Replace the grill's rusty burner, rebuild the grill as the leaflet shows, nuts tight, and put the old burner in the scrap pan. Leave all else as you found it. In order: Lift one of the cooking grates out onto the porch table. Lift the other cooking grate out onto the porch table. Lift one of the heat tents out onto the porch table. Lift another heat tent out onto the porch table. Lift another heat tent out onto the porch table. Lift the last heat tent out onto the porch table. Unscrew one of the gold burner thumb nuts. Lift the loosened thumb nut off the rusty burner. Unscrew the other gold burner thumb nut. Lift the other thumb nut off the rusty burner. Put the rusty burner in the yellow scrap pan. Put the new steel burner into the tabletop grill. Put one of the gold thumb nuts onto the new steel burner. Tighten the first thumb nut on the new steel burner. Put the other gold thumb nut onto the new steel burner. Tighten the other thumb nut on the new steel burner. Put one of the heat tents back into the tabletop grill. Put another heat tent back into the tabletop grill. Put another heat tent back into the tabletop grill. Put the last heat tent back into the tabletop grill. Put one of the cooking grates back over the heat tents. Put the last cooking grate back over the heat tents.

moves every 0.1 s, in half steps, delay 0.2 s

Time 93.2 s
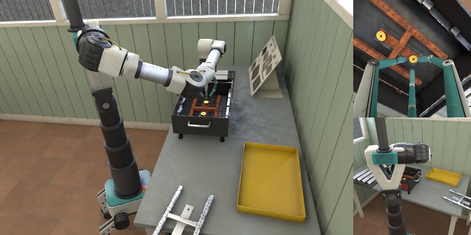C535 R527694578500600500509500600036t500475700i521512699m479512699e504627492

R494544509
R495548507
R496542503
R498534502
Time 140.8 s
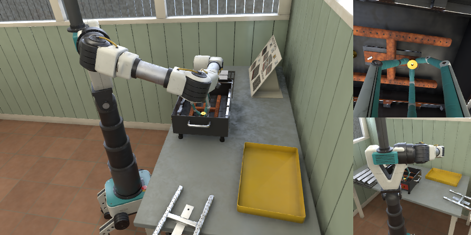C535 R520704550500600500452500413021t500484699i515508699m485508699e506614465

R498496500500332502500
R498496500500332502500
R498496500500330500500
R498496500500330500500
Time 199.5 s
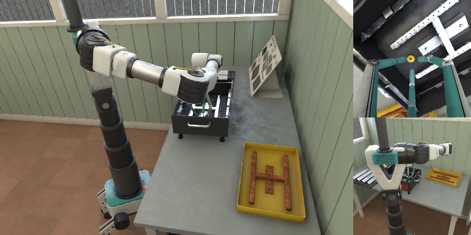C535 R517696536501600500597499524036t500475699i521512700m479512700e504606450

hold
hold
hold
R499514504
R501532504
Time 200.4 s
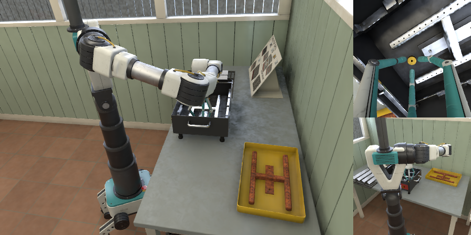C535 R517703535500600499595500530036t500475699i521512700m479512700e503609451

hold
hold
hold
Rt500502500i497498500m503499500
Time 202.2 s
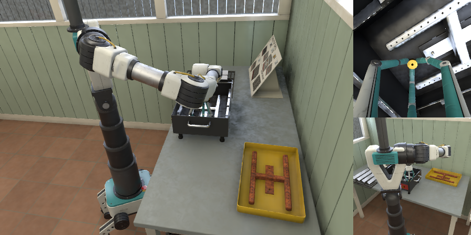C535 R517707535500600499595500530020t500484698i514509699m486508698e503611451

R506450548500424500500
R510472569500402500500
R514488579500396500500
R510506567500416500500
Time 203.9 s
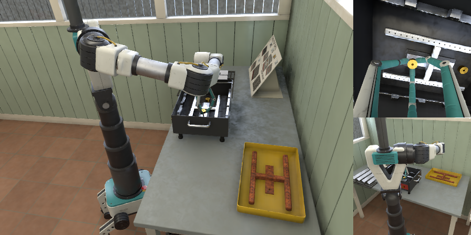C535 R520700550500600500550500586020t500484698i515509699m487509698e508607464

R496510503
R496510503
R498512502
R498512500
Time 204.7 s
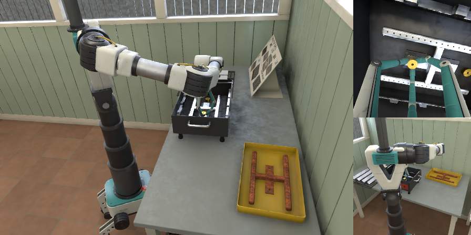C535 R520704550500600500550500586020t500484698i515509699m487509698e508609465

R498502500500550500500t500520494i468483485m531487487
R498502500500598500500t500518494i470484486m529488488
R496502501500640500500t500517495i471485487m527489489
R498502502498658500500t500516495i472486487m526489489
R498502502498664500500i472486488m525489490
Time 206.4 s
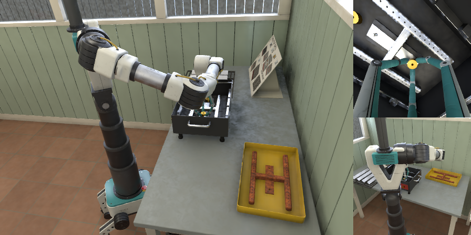C535 R520704550499600500483500402021t500483698i515509699m487509698e504621463

R498502498498670500500
R498502498500668500500
R498502498500668500500
R498502498500668500500
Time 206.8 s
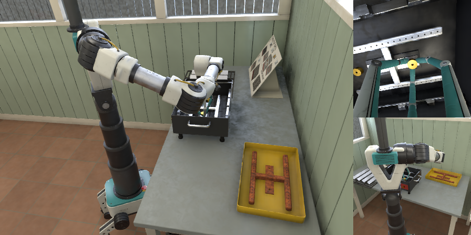C535 R520704550499600500413500451021t500483698i515509699m487509698e501625463

R498502498498668500500
R498502500498668500500
R496502501498668500500
R496502501498668500500
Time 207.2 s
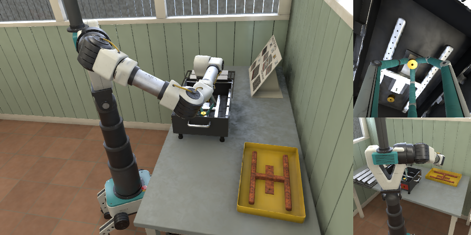C535 R520704550500600501407499537021t500483698i515509699m487509698e499631463

R496502501500652500500t501510497i480491492m518492493
R496502501500570500500t500504499i493497498m506497498
R496502501500474500500t500499500i501500500m500501500
R496502501500394500500t500499500i501501500m499501500
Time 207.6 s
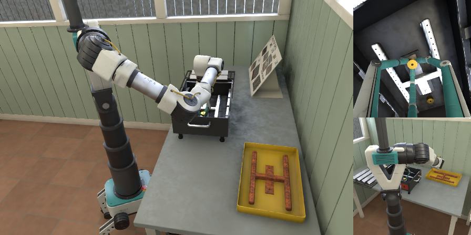C535 R520704550500600501468500595021t500483698i515509699m487509698e495636464

R496502501500354498500t500499500i502501500m500502500
R496500501500338500500t500498500i502501500m500501500
R498496500500334498500
R498496500500332500500
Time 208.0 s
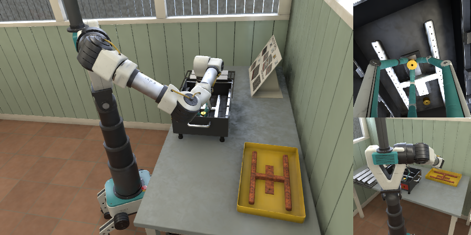C535 R520704550500600501452499588025t500481698i517510699m484510699e496635464

R498498502500330500500
R498498500500330500500t500501500
R498498500500330500500t500499500i501500500m498501500
R498498500500332500500t500498501m497501501
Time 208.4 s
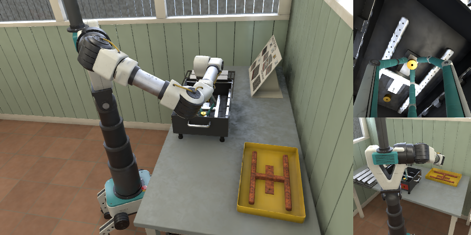C535 R520704550500600500400500508028t500479698i518511699m484511699e500629463

R498496500500332500500
R498496500500332500500i501501501
R498498502500330500500t500499500m499500500
R498498502500330500500
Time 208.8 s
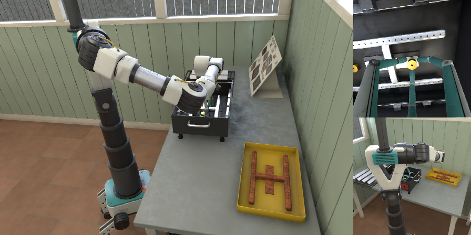C535 R520704550500600500432500427031t500478699i519511699m481512699e502624463

R498498500500330500500
R498496502500332502500
R498498500500332502500
R498498502500332502500
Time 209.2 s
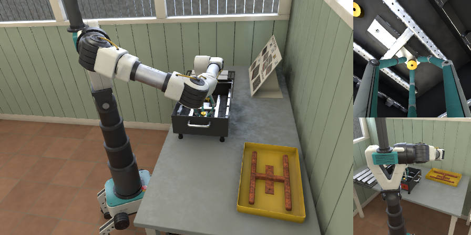C535 R520704550500600500515500401033t500477699i520512700m480512700e504619464

R496498501500330500500
R498496500500330500500
R496498501500330500500
R498498500500332500500
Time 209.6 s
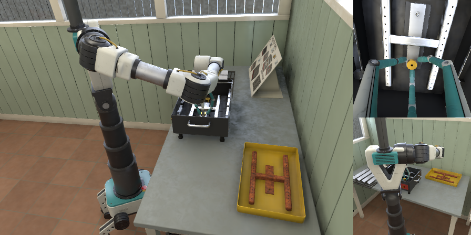C535 R520704550500600499587500450033t500477699i520512700m480512700e506615465

R496498501500332500500
R498496502500332500500
R496498501500340500500t500502501i497498500m502498500
R498498502500380502500t500507501i495497500m504497500
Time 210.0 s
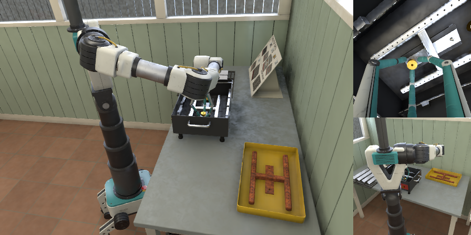C535 R520704550501600500593500537033t500477699i520512700m480512700e507611465

Rt500505500i495497500m504498500
R498498500500468500500t500506500i495497500m505498500
Rt500501499i499499499m505498500
Rt500506498i494496497m506497498
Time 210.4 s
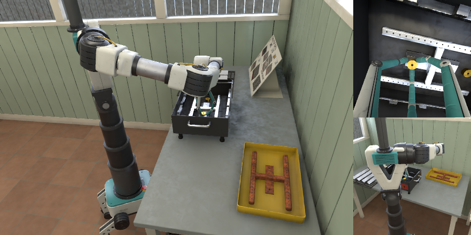C535 R520704550500600500547500588025t500481700i516510700m483509700e508609465

Rt500513495i484490493m514492494
Rt500515495i481488493m517491493
hold
hold
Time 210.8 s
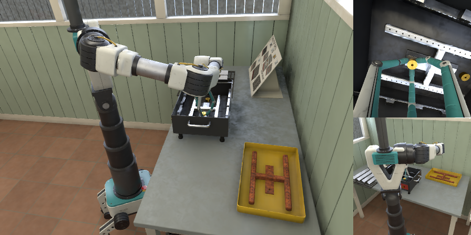C535 R520704550501600500542500591021t500483699i515509699m485508699e508609465

R496496503500550500500
R496496503500600500500t500513496m517492493
R496496503500644500500
R498496502500660500500t500514496i481488493m518491493
R498496502500666500500t500516495i479486491m520490492
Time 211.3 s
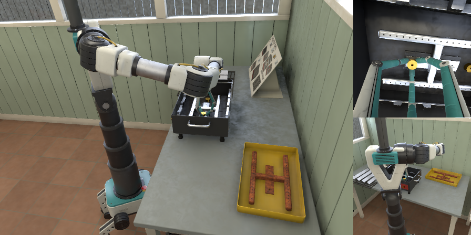C535 R520704550500600500566500575021t500483699i515509699m485508699e508609465

R498496502500668500500t500518494i476485490m523488491
R498496502500670500500t500519493i475485489m524488490
R498498502500670500500
R498496502500670500500
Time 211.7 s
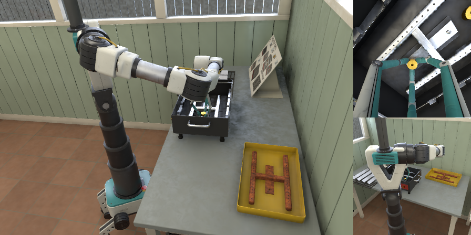C535 R520704550500600500600500497020t500483699i515509699m486508699e507613464

R498496502498668500500
R500496502498668500500
R500496502498668498500
R500496502500670498500
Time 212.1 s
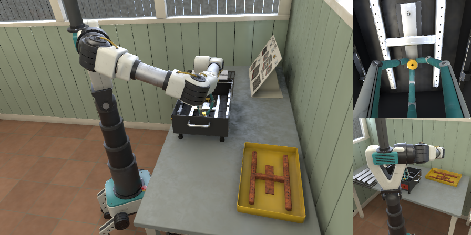C535 R520704550499600500560500420020t500484699i515509699m486508699e505617464

R500496500500670498500
R500496500500670500500
R500496500500670500500
R498496500498670500500
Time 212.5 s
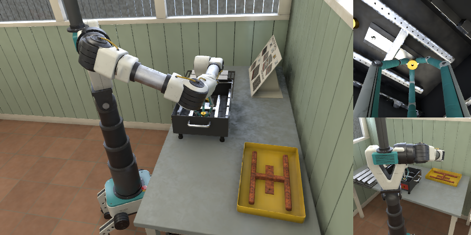C535 R520704550499600500475500403020t500484699i515509699m486508699e503621464

R498496500498670500500
R498496498498670500500
R498496498500668498500
R496496499500668498500
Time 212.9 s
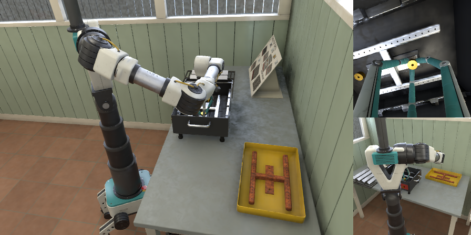C535 R520705550499600500414499449020t500484699i515509699m486508699e501626463

R496496501500668498500
R496496501500670500500
R496496501500670500500
R496496501500670500500e481532505
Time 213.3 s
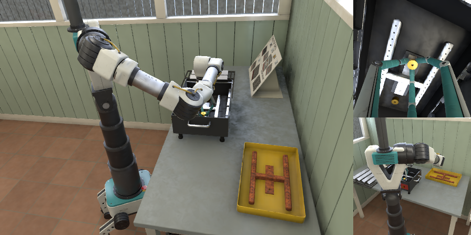C535 R520705550500600501411500546020t500484699i515509699m486508699e498631463

R496496501498652500500t500513496i481488493m519491493
R496496501498570500500t500505499i493496498m506497498
R496496501500472500500t500499500i501500500m499500500
R496496501500392500500t500499500i501501500m499500500
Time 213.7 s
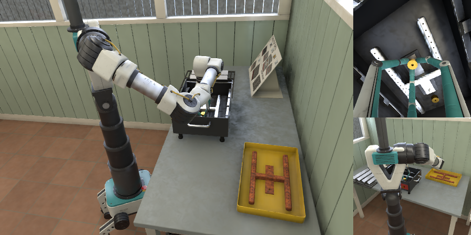C535 R520705550500600500477500597021t500484699i515509700m486508699e495637464

R496496501500352500500t500499500i502501500m499501500
R498496502500338500500t500498500i502501500m500502500
R498498502500334500500t500496499i503501499m498502499
R498498502500332500500
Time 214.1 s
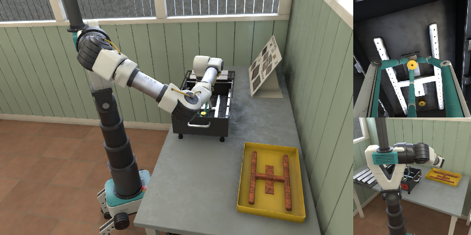C535 R520704550500600500434500575026t500481699i517511700m483509700e497634464

R498498500500332500500t500498500i502501500m498502500
R498496500500332500500
R498496500500332500500
R498498500500330500500m499500500
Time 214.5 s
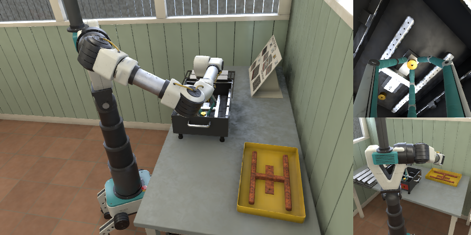C535 R520704550500600500400500496032t500477699i520512699m481511699e500628463

R498498500500330500500t500499501
R498496500500330500500
R498496502500332502500
R498496502500332502500
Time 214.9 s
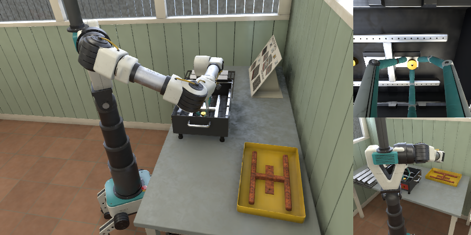C535 R520704550500600500441500419034t500477700i520512700m480511699e502623463

R498498502500332500500
R496498501500330500500
R496498501500330500500
R496496501500330500500
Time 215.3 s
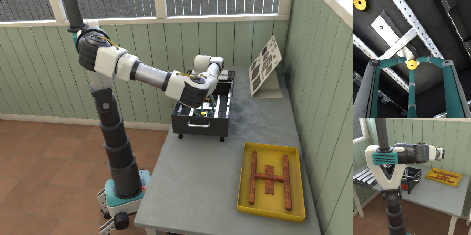C535 R520704550500600499526500403034t500476700i520512700m480511699e505619464

R498496500500332502500
R498496500500332502500
R498496502500332502500
R498498500500330500500
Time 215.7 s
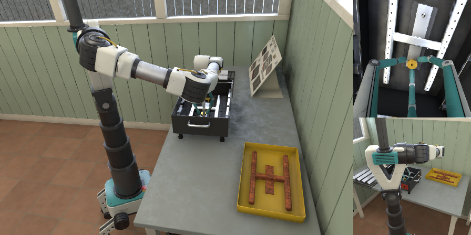C535 R520704550500600499592500460034t500476700i520512700m480511699e506615464

R498498502500330500500
R498496502500330500500
R496496501500340500500t500504500i498498500m502499500
R498496500500382500500t500506500i496497500m507496500
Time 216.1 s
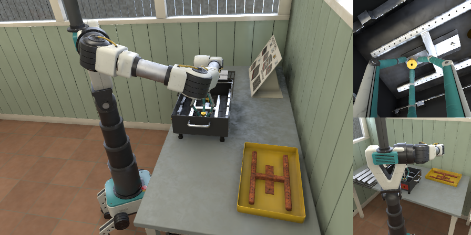C535 R520704550500600500588500547034t500476700i520512700m480511699e507611465

R496498501500430500500t500506500i496497500m504498500
Rt500506500i495498500m504498500
Rt500501500i495497500m500501500
Rt500507497i492495497m510495497
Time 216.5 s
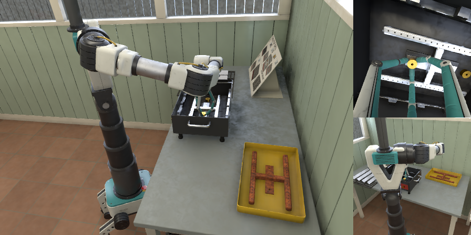C535 R520704550501600500545500589025t500482700i517510700m484509700e508608465

Rt500514494i484490493m519490493
Rt500515495i484490493m519490493
hold
Rt500513496i485489493m518492493
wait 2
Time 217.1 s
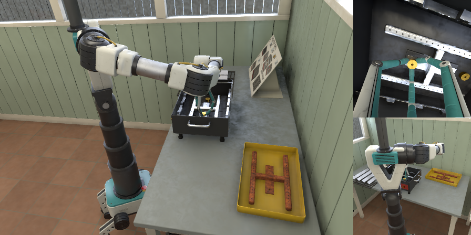C535 R520704550501600500543500590021t500484699i515509699m484508699e508608465

R498496502500548500500
R498498502500598500500
R498498502500642500500
R496496503500660500500t500515495i480489493m519490493
R496496503500668500500t500517494i478488491m521488491
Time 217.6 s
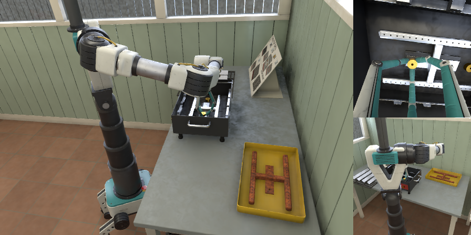C535 R520704550500600500566500575021t500484699i516508699m486509699e508609465

R498496502500670500500t500519493i475487489m523486490
R498498502500670498500
R499496504500670498500t500518494
R498496502500670498500i476487490
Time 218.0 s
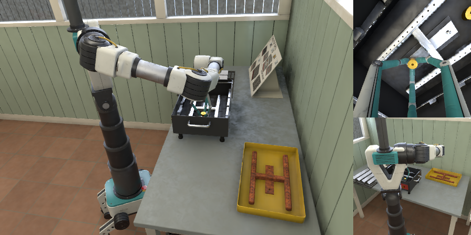C535 R520704550500600500600500509020t500484699i516508699m486509699e507612465

R500496502500670500500
R500496502500670500500
R500496502500668500500
R500498502498668500500
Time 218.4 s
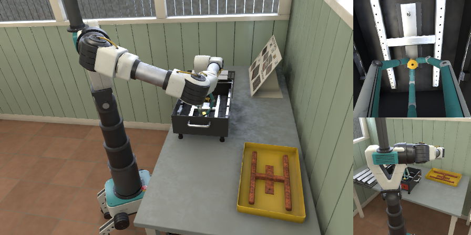C535 R520704550499600500560500420020t500484699i515509699m486508699e505616464

R500496500498668498500
R500498500498670498500
R498496500500670498500
R498498500500670500500
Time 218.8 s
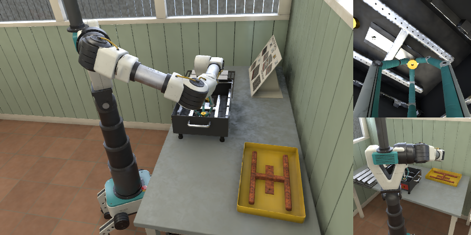C535 R520704550499600500486500401020t500484699i515509699m485508699e504621464

R498496498500670500500
R498496498500670500500
R498496500498670500500
R498496500498668500500
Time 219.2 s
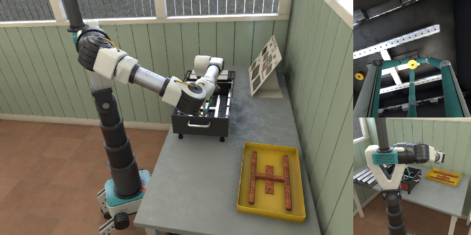C535 R520704550499600501409500459020t500484699i515509699m485508699e501625463

R496498501498668500500
R496498501500668500500e484530501
R496496501500670500500
R496496501500670500500
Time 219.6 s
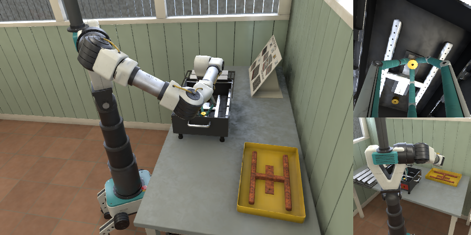C535 R520704550500600501411499546020t500484699i515509699m486508699e499631463

R496496501498654500500t500514496i481490493m518490493
R496496503498570500500t500505499i494496498m506496498
R496496503500472500500t500499500i501500500m499500500
R496498503500392500500i501501500m499501500
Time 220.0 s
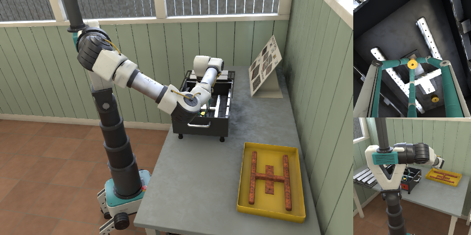C535 R520704550500600501477499597021t500484699i516509699m485508699e496636464

R496498501500352500500t500499500i501501500m499501500
R498498500500338498500t500499500i502501500m499502500
R498498500500334500500t500497500i503501500m498502500
R498498502500332500500t500498499i502501500
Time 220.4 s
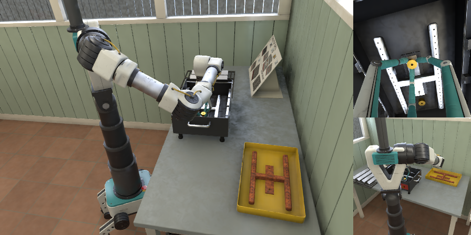C535 R520704550500600500443500582025t500481699i517510699m483509699e497634464

R498496502500332500500t500498500m498501500
R498498500500330500500
R498498500500330500500t500499500i501501500
R498498500500330500500t500499500
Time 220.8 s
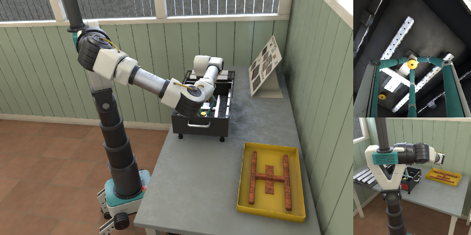C535 R520704550500600500400500508031t500478699i519511699m481511699e500628464

R498498500500332502500
R498498500500332500500
R498498500500332502500
R498498500500330500500
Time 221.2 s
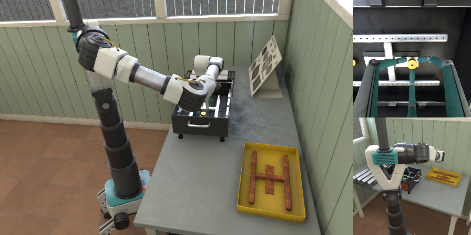C535 R520704550499600500441499419033t500477699i520512700m480511699e503623464

R498496502500330500500
R498496502502330500500
R498496500500332502500
R496498501500332502500
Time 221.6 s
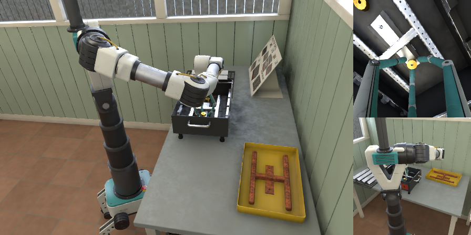C535 R520704550500600499526499404033t500477699i520512700m480511699e505618464

R498498500500332500500
R496498503500330500500
R498496502500330500500
R496498501500330500500
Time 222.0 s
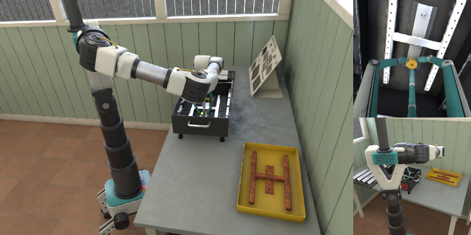C535 R520704550500600499592500460033t500477699i520512700m480511699e506615464

R498498500500332500500
R498498500500332500500
R498498500500340500500t500502500i498498500m502499500
R498496502500380500500t500508500i493496500m504498500
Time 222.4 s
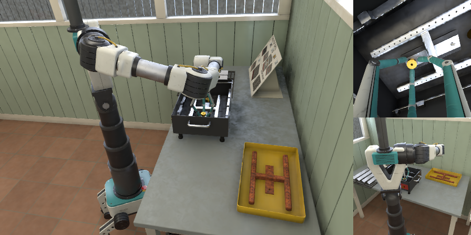C535 R520704550501600500588500547033t500477699i520512700m480511699e507611465

Rt500504500i496498500m504498500
Rt500499500i495498500m504498500
Rt500499500i500499500m504498500
Rt500505499i495496498m505497498
